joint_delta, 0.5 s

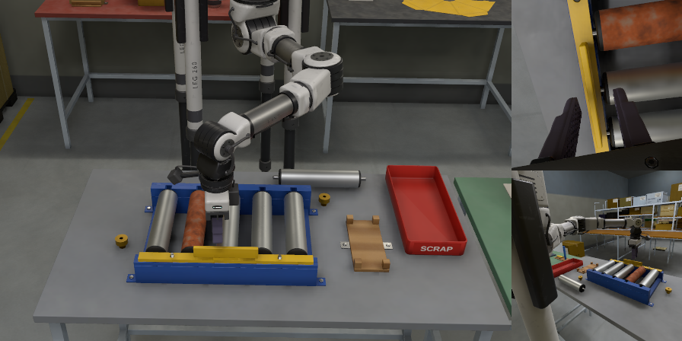R joints -17 95 94 77 84 87 40, 805 -226 137, 0 -1 -100, -98 18 0, 34. Torso joints 661. Base. Camera 1815 -417 989, -80 22 -56, 25 97 1

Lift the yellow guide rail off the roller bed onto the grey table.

R491499499481500503578500 B500500500
